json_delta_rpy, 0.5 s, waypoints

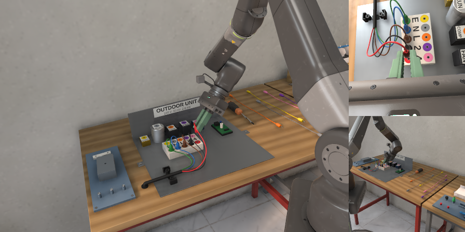R 488 -240 869, 38 53 -76, 74 -66 -9, 11. Base. Camera 168 496 1333, 43 -78 -46, -89 -44 -10

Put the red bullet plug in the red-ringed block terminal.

{"arm": {"position": {"x": -4.7, "y": 0.3, "z": -23.5}, "rotation": {"roll": -0.2, "pitch": -6.8, "yaw": -0.8}, "grip": 0.00}}
